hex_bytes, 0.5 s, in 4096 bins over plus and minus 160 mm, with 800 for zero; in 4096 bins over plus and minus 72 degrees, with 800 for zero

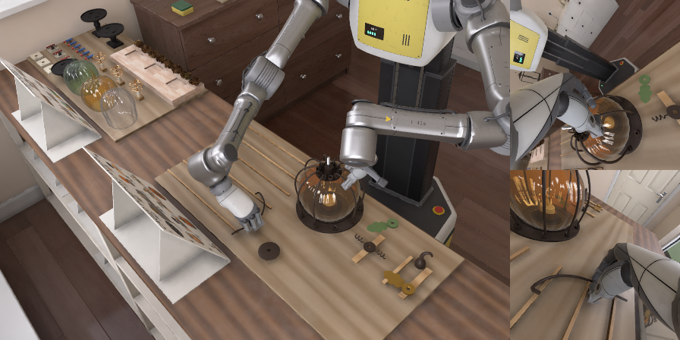R -119 1107 941, 12 99 11, 67 0 -74, 0, tips 18 40 123, 19 59 124, 7 47 80, -11 43 71. L 157 951 929, -35 93 13, -60 -11 -79, 6, tips 17 -35 122, 18 -67 124, 7 -47 72, -11 -41 67. Base. Camera 1903, -7 69 72, 99 10 0

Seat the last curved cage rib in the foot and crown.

80E7F977A800800800FFF80482A7DF8097D57DF8027FF7C68007FE7E03DF77C67C6E1812A92C067ED8748007FA7968018008038348007F1824800800800
